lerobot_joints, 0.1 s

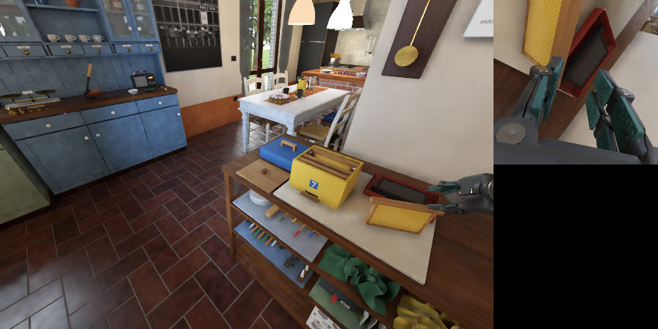R joints 134 75 57 129 72 63 -37, 682 -349 174, 68 7 -73, 73 7 68, 40. Torso joints 534. Base. Camera 133 31 542, 78 29 -55, 35 -94 0
{"j1.pos": 134.4, "j2.pos": 75.4, "j3.pos": 57.3, "j4.pos": 129.5, "j5.pos": 71.8, "j6.pos": 63.0, "j7.pos": -36.6, "grip.pos": 36, "t1.pos": 534.5, "forward.pos": 0.0, "left.pos": 0.0, "turn_left.pos": 0.0}

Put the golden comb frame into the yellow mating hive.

{"j1.pos": 132.9, "j2.pos": 65.9, "j3.pos": 59.7, "j4.pos": 123.5, "j5.pos": 87.9, "j6.pos": 70.6, "j7.pos": -38.7, "grip.pos": 36, "t1.pos": 534.0, "forward.pos": 0.0, "left.pos": 0.0, "turn_left.pos": 0.0}
